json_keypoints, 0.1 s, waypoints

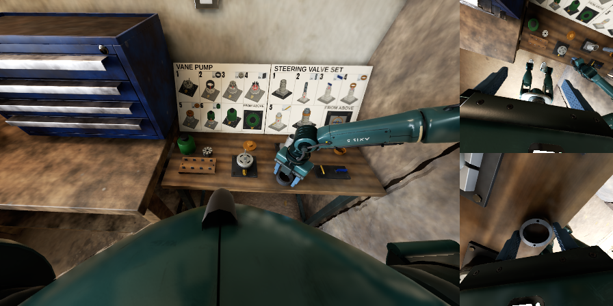R 396 -229 18, 0 0 -100, -75 -66 0, 66. L 443 117 528, 0 0 -100, 0 -100 0, 110. Base. Head -3 51. Camera 105 -4 531, 63 -3 -77, -5 -100 0
{"right": {"points": [395.1, -228.9, 137.7, 427.9, -200.7, 17.8, 363.3, -257.6, 17.6]}, "left": {"points": [443.0, 117.3, 648.0, 443.1, 52.1, 528.1, 442.9, 182.1, 528.0]}, "base": [0.0, 0.0, 0.000], "head": [-0.046, 0.887]}

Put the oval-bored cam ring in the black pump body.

{"right": {"points": [395.1, -228.8, 138.6, 421.8, -205.7, 18.7, 369.6, -252.4, 18.5]}, "left": {"points": [442.9, 117.0, 647.7, 443.0, 51.9, 527.7, 442.8, 181.9, 527.6]}, "base": [-0.2, 0.1, 0.000], "head": [-0.048, 0.882]}
